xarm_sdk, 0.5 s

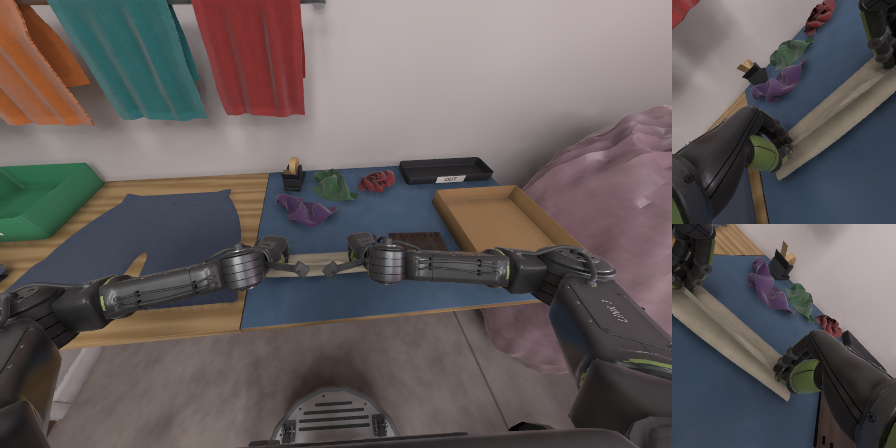R 460 -74 820, 15 1 -99, 97 17 15, 0, tips 15 42 124, 22 52 126, 4 52 125, -13 50 122, -29 52 110. L 460 126 820, 15 1 -99, -98 12 -14, 0, tips 16 -44 122, 21 -57 125, 4 -55 124, -13 -53 122, -28 -55 110. Base. Head -3 46. Camera 103 -4 1344, 69 -4 -72, -5 -100 0
right.set_servo_cartesian([460.2, -74.3, 819.6, 171.2, 0.8, 99.5])
right.set_gripper_position(0)
right.move_thumb(14.8, 41.7, 124.1)
right.move_index(22.3, 51.6, 125.8)
right.move_middle(3.8, 51.6, 125.0)
right.move_ring(-13.1, 50.3, 122.1)
right.move_little(-28.6, 52.5, 109.8)
left.set_servo_cartesian([459.8, 126.0, 819.6, -171.8, 1.4, -97.0])
left.set_gripper_position(0)
left.move_thumb(15.7, -44.4, 121.7)
left.move_index(21.4, -57.0, 125.1)
left.move_middle(4.1, -55.2, 124.4)
left.move_ring(-12.8, -53.2, 121.8)
left.move_little(-28.1, -55.4, 110.0)
base.move(0.0, 0.0, 0.0)
head.move(-2.9, 46.1)

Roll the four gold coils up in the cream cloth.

right.set_servo_cartesian([462.8, -71.3, 829.6, 180.1, -1.7, 98.2])
right.set_gripper_position(327)
right.move_thumb(15.0, 20.8, 124.5)
right.move_index(20.7, 72.3, 125.5)
right.move_middle(3.8, 72.6, 125.1)
right.move_ring(-12.7, 72.8, 121.4)
right.move_little(-27.6, 75.1, 109.3)
left.set_servo_cartesian([463.3, 125.0, 829.3, -180.6, -1.0, -96.2])
left.set_gripper_position(329)
left.move_thumb(14.9, -20.0, 124.5)
left.move_index(20.8, -72.6, 125.5)
left.move_middle(4.1, -71.7, 125.2)
left.move_ring(-12.9, -73.4, 121.2)
left.move_little(-27.0, -74.8, 109.0)
base.move(0.1, -0.1, 0.0)
